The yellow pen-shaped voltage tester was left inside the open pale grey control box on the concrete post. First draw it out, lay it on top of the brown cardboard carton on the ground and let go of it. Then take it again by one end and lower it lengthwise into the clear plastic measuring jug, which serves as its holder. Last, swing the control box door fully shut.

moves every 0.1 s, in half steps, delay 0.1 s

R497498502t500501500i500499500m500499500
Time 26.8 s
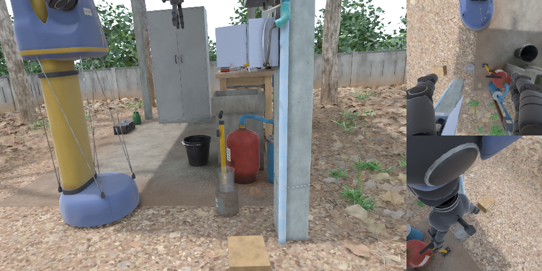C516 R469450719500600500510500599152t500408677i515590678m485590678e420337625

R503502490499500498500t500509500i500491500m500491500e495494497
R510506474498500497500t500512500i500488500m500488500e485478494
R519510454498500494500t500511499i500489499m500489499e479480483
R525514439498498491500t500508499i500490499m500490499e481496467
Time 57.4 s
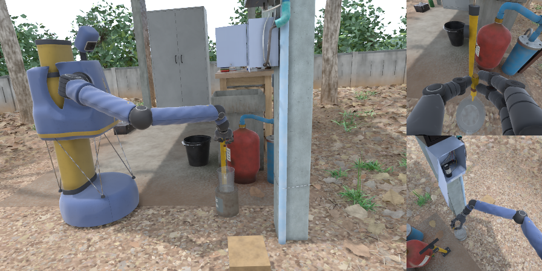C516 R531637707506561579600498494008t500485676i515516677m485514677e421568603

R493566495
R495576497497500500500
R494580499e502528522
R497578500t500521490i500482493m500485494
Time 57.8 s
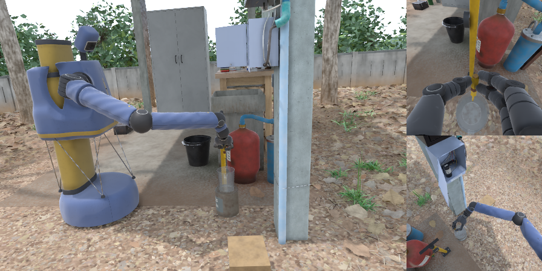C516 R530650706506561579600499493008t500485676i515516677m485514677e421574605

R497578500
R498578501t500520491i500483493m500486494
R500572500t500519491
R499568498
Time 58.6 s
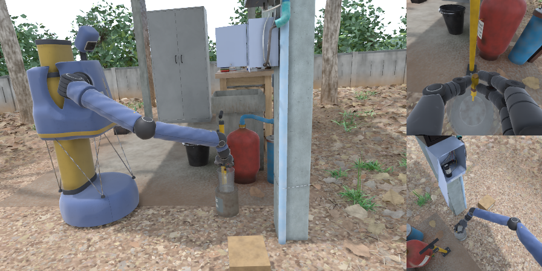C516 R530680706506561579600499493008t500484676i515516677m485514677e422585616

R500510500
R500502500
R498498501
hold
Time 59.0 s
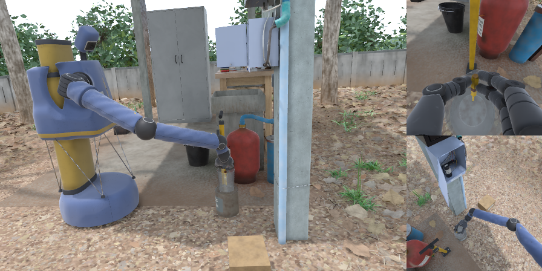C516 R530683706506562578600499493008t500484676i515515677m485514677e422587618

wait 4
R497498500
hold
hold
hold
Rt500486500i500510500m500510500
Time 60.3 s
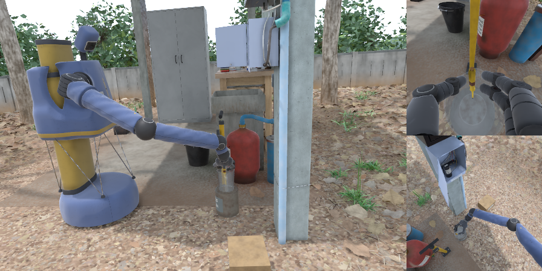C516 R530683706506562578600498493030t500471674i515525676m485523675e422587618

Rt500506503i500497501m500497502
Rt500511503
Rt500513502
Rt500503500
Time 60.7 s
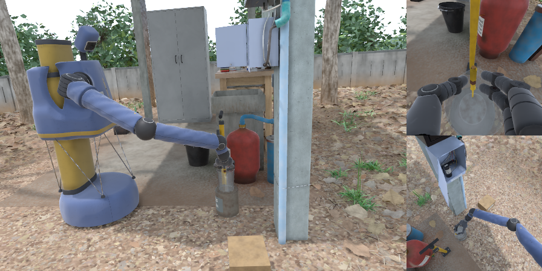C516 R530683706506562578600499493022t500477677i515523677m485521677e422587618

Rt500496499i500499501
Rt500493499i500500501m500500501
hold
R499494498
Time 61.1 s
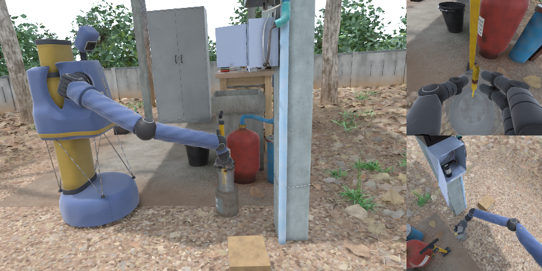C516 R530683706506562578600498493023t500476677i515523678m485521678e422587618

R498478491t500499500
R498458481e499478476
R497444474
R496436473
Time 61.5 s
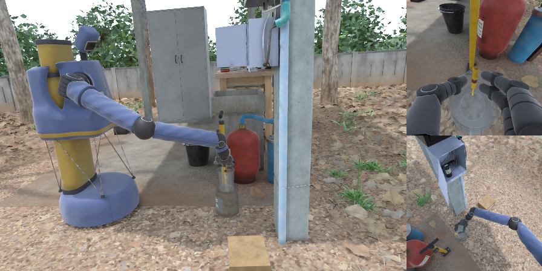C516 R530678703507562578600498493025t500474677i515523678m485521678e421585614

R496424473
R497410474
R494398479500500500500
R491394482499500498500e488456456
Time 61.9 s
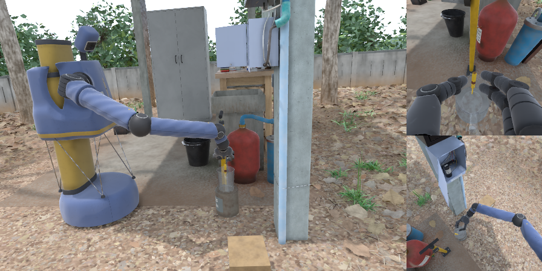C516 R529661697507562578600498493025t500474677i515523678m485521678e419578605

R487392487497502492500e480460447
R482392494494502487500e468466441
R474392500492504481500e459474436
R469392506489504476500e452474436
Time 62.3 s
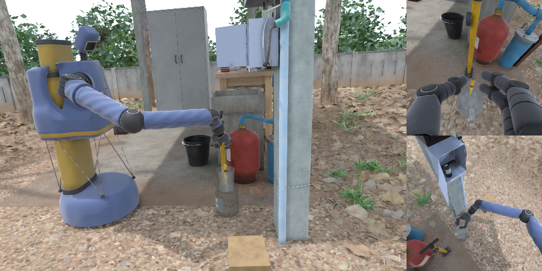C516 R527639694513564576599490491025t500474677i515523678m485521678e413570592

R463396511488506472500e450476437
R462396513486506470500
R460396514486508470500
R461396516486508470500
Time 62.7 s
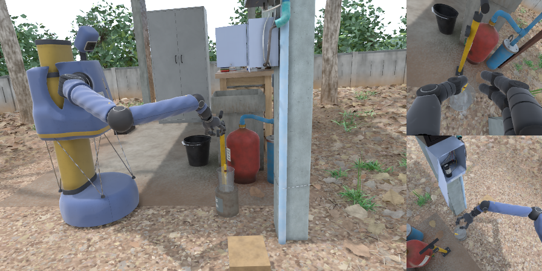C516 R519616696531567568594468488025t500474677i515523678m485521678e403563578

R463396514486506470500e469470464
R464396516485506468500e475462469
R465396517485506468500e479466473
R470396516486506470500e488464482
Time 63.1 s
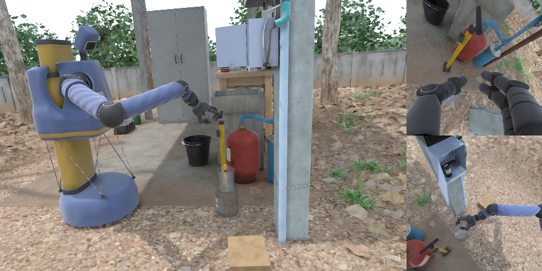C516 R512594699550564558583446487025t500474677i515523678m485521678e396556570

R474396518488506472500e493464485
R475394520486506470500e499464493
R478394520486508470500e506462501
R479394522486508470500e511462504
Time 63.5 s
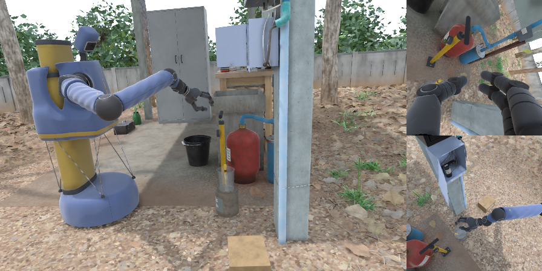C516 R506572702567556549568428490025t500474677i515523678m485521678e395548568

R482394522488506472500e513458507
R485394522486506473500
R487392523486508473500
R489396524486508473500
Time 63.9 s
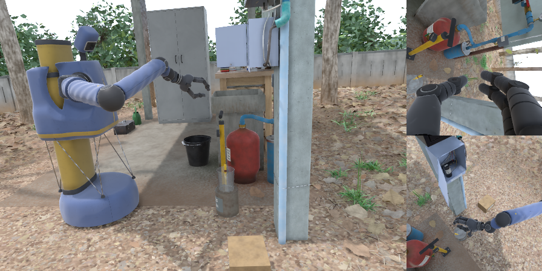C516 R503549705580545540551414494025t500474677i515523678m485521678e399538570

R493396523486506473500e525450521
R496394524487506474500e526450526
R504394525490506475500e526452526
R516398523490506477500e529452530
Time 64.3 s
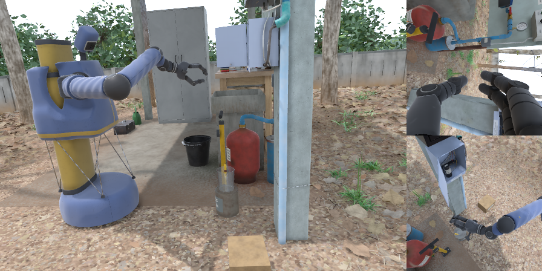C516 R502527710589532533533406501025t500474677i515523678m485521678e405526575

R532398521491506482500e525456531
R545404521493504485500e530466535
R561416518497504490500e526476533
R572424517498502494500e527482534
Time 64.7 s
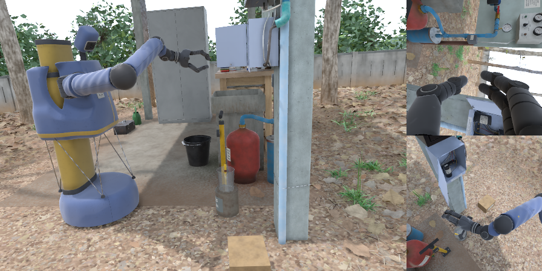C516 R511506714593522528522403505025t500474677i515523678m485521678e411516583

R576432516e522480531
R572438514
R554452510
R536466507
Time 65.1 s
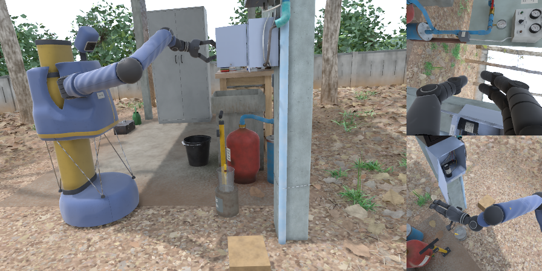C516 R527493717594522528521402506025t500474677i515523678m485521678e417510591

R517482505
R505492503
hold
hold
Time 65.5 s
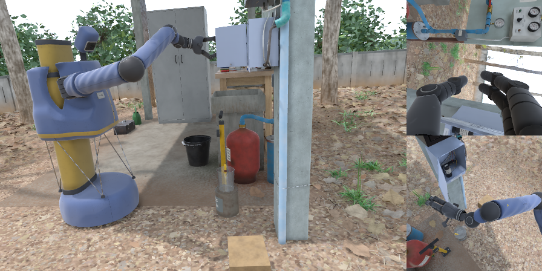C516 R531490717594521528520402506025t500474677i515523678m485521678e419509594

hold
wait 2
R498498504
hold
hold
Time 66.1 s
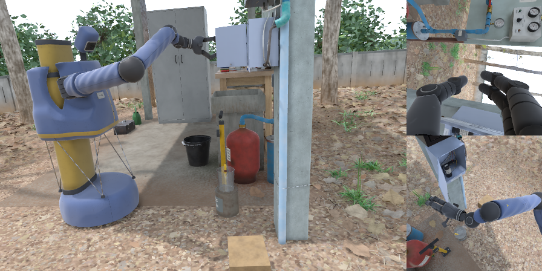C516 R531490718594521528520402506025t500474677i515523678m485521678e419509594

hold
R503496482
R507496461
R501496443e465514453
R489496435499502498500
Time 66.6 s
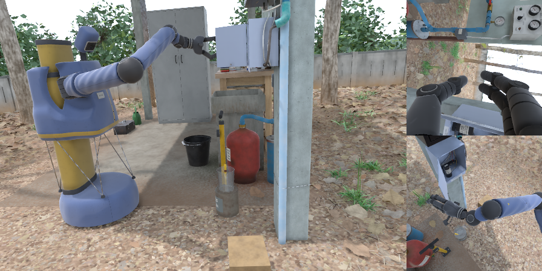C516 R532490713594521527520402506025t500474677i515523678m485521678e417510591

R477496426499506498500
R472498420500508500500
R474498416500506500500m500499500e447512443
R482498412500506500500e445512444
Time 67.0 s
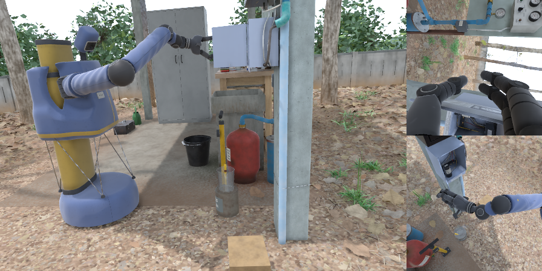C516 R528490697595520524520402505025t500474677i515523678m485521678e409512581

R490498413500508500500e451514452
R498498414500508500500e451518455
R506498414500508500500m500501500e455518459
R510496410500508500500e459516464
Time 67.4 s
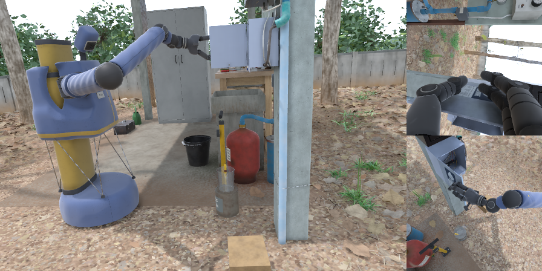C516 R526490678596520519520402504024t500474677i515523678m485520678e398514570

R516494414500510500500e459510468
R520496415500510500500
R526496418500510500500
R536498420500510500500
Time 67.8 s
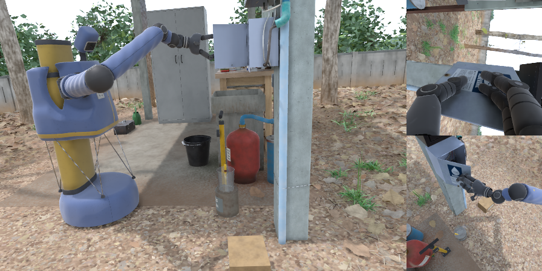C516 R530490659597520513520402503025t500474677i515523678m485521678e390516563

R547496427500512500500m500499499
R556496435500512500500e501508502
R559496448499510498500e513504507
R558496457499508498500m500501501e519504511
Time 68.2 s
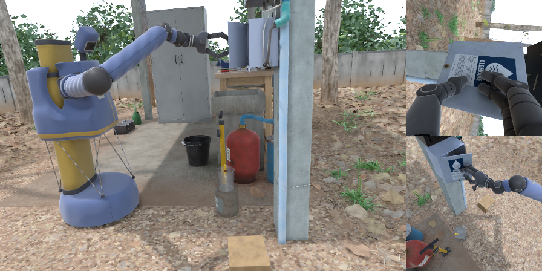C516 R540490642598521506521402501024t500474677i515523678m485520677e389517563

R550498470500508500500m500501501e516504513
R542496482502506499500
R531494491500504497500
R525496493499504498500
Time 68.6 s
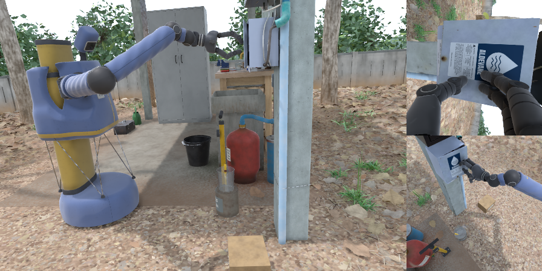C516 R552490634598521501521402500024t500474677i515523678m485521678e393517565

R520496497
R514496502
R513500500m500504502
R513502500m500508504
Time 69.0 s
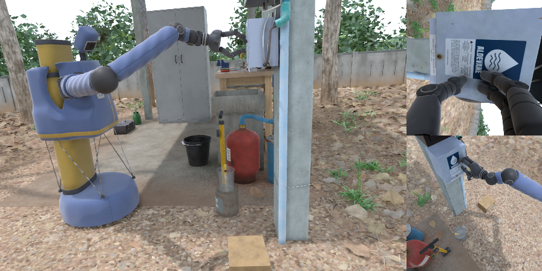C516 R556489633598520499520402500022t500474677i515522678m485517676e395517567

Ri500503501m500511505
Ri500505502m500513505
Ri500507503m500515505
Ri500509503m500517505
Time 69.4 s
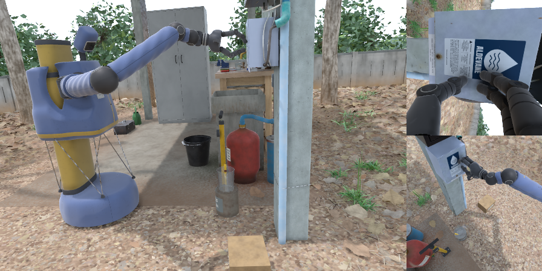C516 R556489633598519498519402500021t500474677i515521677m485516676e395518567

R508502501i500507503m500513504
R491502502i500501501m500503502
R470500504t500499500i500499500m500499500e483498485
R442494508t500497500i500499498m500498498e471496477
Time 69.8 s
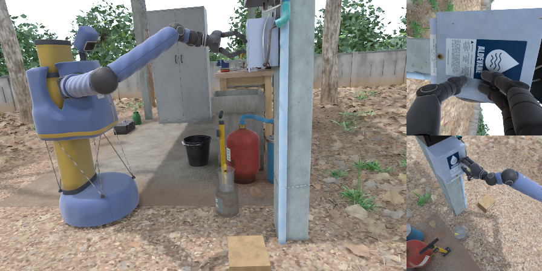C516 R555490633598520498520402500026t500474677i515525679m485521678e395518567

R420490512500500500500t500491500i500508499m500509499e458498470
R415494512t500483500i500518500m500521501
R418496512t500477500i500524501m500528502
R419500511t500474500i500527500m500529501
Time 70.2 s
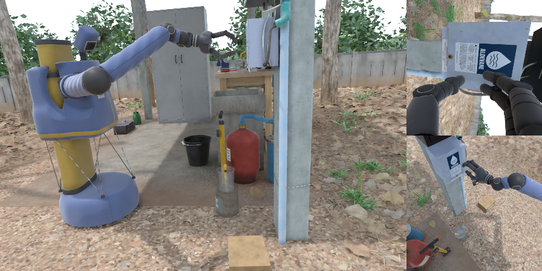C516 R541489634598519498519402500041t500465677i515530678m485528677e387517561

R423500510t500474500i500528500m500529501
R441498509t500474500i500528500m500528500e467496481
R459498507t500473500i500526500m500527500
R477498506t500474499i500521500m500521500
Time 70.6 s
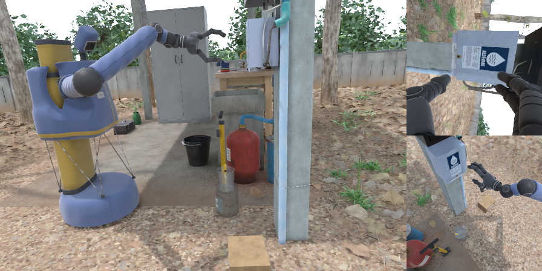C516 R526490635598519498519402500108t500433677i515564679m485564679e380517557

R488496504t500484499i500515500m500515500
R495496504i500511499m500510499
Rt500498499m500506499
Rt500499500
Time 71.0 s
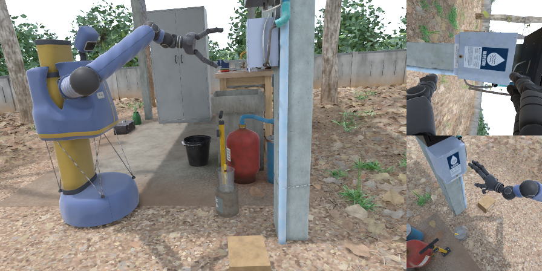C516 R523490636598520498520402500152t500409677i515588678m485588679e378516556

hold
hold
R497496502
hold
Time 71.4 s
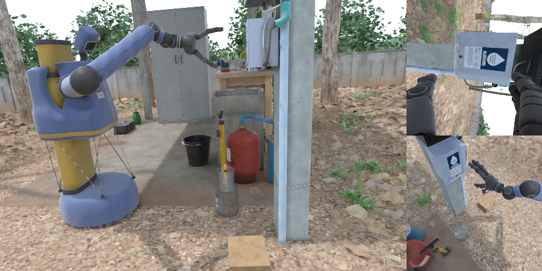C516 R523490636598520498520402500152t500407676i515591678m485591678e378516556

hold
R498496504
hold
hold
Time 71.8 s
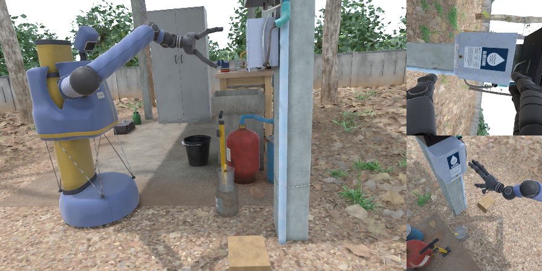C516 R523490636598520498520402500152t500407677i515591678m485591678e378516556

hold
hold
hold
hold
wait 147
done
